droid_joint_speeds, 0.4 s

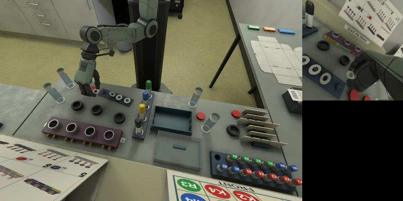R joints 50 -1 110 15 -76 -24, 436 -312 61, 0 0 -100, 91 -42 0, 25, tips 19 33 148, 31 79 150, 8 75 149, -13 50 70. Torso joints 755. Base. Camera 908 -61 622, -57 5 -82, 7 100 2

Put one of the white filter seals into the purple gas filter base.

[-0.05, 0.55, -0.52, -0.03, -0.03, 0.06, 0.91, 0.000, 0.000, 0.000, 0.000, 0.000, 0.000, 0.000, 0.000, 0.000, 0.000, 0.000, 0.000, 0.000, 0.000, 0.000, 0.000]
